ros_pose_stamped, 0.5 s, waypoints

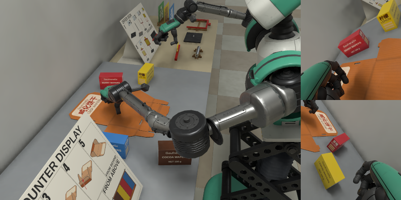R 514 -348 161, 9 -2 -100, 90 44 7, 29, tips 16 16 107, 16 77 108, 6 44 74, -10 40 66, -21 39 59. L 646 45 39, 17 -21 -96, -58 77 -27, 29, tips 16 -16 107, 16 -77 108, 6 -44 74, -10 -41 66, -21 -39 60. Base. Camera 270 911 683, 21 -81 -55, -97 -24 -1
right_pose: {position: {x: 0.5143, y: -0.3483, z: 0.1612}, orientation: {x: 0.531, y: 0.846, z: 0.015, w: 0.044}}
right_gripper: {position: 0.0293}
right_thumb: {thumb_x: 0.0159, thumb_y: 0.0162, thumb_z: 0.1069}
right_index: {index_x: 0.0162, index_y: 0.0773, index_z: 0.1076}
right_middle: {middle_x: 0.0061, middle_y: 0.0437, middle_z: 0.0743}
right_ring: {ring_x: -0.0097, ring_y: 0.0400, ring_z: 0.0663}
right_little: {little_x: -0.0212, little_y: 0.0391, little_z: 0.0595}
left_pose: {position: {x: 0.6462, y: 0.0453, z: 0.0392}, orientation: {x: -0.312, y: 0.940, z: -0.127, w: 0.046}}
left_gripper: {position: 0.0290}
left_thumb: {thumb_x: 0.0158, thumb_y: -0.0163, thumb_z: 0.1069}
left_index: {index_x: 0.0162, index_y: -0.0769, index_z: 0.1077}
left_middle: {middle_x: 0.0061, middle_y: -0.0437, middle_z: 0.0743}
left_ring: {ring_x: -0.0096, ring_y: -0.0405, ring_z: 0.0658}
left_little: {little_x: -0.0215, little_y: -0.0391, little_z: 0.0596}
base: {forward: 0.0000, left: 0.0000, turn_left: 0.000}

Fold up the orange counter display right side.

right_pose: {position: {x: 0.5157, y: -0.2777, z: 0.1677}, orientation: {x: 0.456, y: 0.888, z: 0.024, w: 0.051}}
right_gripper: {position: 0.0289}
right_thumb: {thumb_x: 0.0158, thumb_y: 0.0162, thumb_z: 0.1069}
right_index: {index_x: 0.0161, index_y: 0.0768, index_z: 0.1077}
right_middle: {middle_x: 0.0061, middle_y: 0.0437, middle_z: 0.0744}
right_ring: {ring_x: -0.0097, ring_y: 0.0400, ring_z: 0.0664}
right_little: {little_x: -0.0210, little_y: 0.0391, little_z: 0.0595}
left_pose: {position: {x: 0.6450, y: 0.0452, z: 0.0383}, orientation: {x: -0.312, y: 0.941, z: -0.125, w: 0.044}}
left_thumb: {thumb_x: 0.0158, thumb_y: -0.0162, thumb_z: 0.1069}
left_index: {index_x: 0.0162, index_y: -0.0768, index_z: 0.1074}
left_middle: {middle_x: 0.0061, middle_y: -0.0437, middle_z: 0.0744}
left_ring: {ring_x: -0.0096, ring_y: -0.0405, ring_z: 0.0659}
left_little: {little_x: -0.0213, little_y: -0.0391, little_z: 0.0597}
base: {forward: -0.0001, left: 0.0000, turn_left: 0.000}
